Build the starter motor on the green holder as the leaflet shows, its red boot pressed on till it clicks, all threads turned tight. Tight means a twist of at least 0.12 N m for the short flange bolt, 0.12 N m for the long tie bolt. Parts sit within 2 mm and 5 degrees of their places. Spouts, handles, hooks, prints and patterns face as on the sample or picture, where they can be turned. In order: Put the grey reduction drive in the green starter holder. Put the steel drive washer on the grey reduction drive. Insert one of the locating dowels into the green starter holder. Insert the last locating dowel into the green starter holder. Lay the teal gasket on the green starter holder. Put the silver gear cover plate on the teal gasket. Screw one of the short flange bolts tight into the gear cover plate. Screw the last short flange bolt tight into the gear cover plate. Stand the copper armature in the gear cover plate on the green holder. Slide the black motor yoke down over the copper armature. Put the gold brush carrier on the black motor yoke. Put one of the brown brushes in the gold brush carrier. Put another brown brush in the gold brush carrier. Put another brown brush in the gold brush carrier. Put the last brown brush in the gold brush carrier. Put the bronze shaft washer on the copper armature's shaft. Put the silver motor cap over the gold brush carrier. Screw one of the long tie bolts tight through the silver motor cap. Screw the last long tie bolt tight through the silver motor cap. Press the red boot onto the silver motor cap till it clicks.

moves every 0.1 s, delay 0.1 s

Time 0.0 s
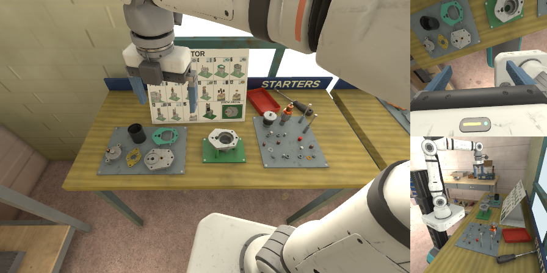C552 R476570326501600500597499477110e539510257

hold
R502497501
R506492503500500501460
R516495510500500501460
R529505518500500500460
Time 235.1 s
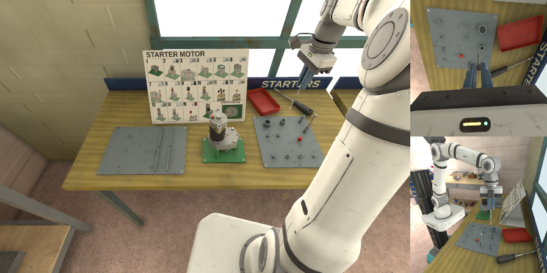C552 R577594378501600500475500597009e552517288

R460483488500481501500
R459483488500482501500
R459483488500482500500
R459483488500482500500
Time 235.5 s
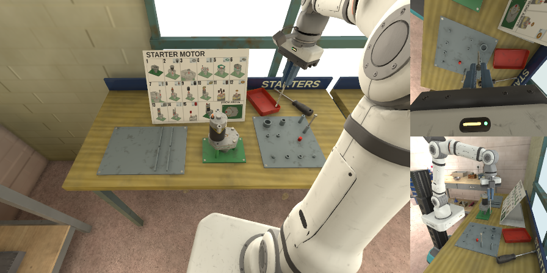C552 R560587373500600500449500586009e546513280

R459484488500481500500
R460486488499481501500
R460486488499482501500
R461487489500482500500
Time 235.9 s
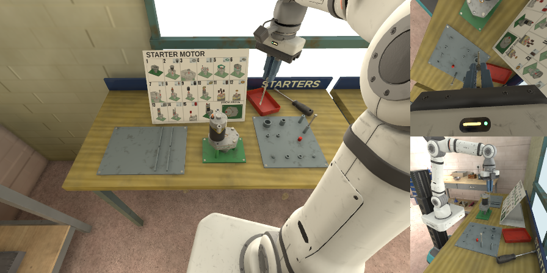C552 R542580368501600500427501569009e542512274

R462488489500482500500
R464489490500482501500
R467490491500482501500
R470492491500481500500
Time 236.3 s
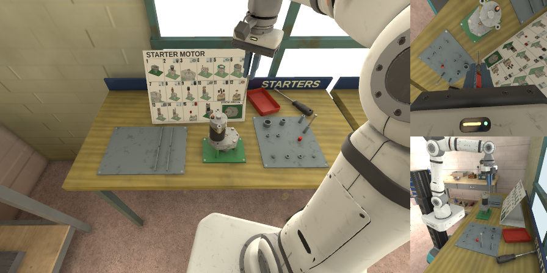C552 R526575363501600500412501547009e539511270

R472494491500481500500
R475495493500482500500
R478497494500482501500
R482499495499482501500
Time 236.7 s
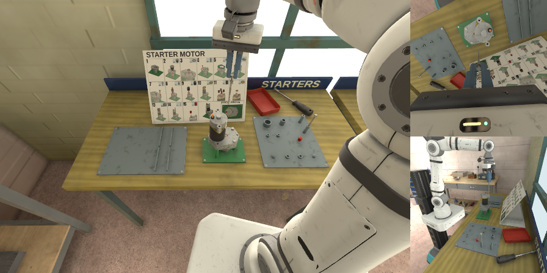C552 R514572360501600500402501520009e538511269

R486501496499482500500
R490503497500482500500
R493505498500484500500
R497505499500490500500
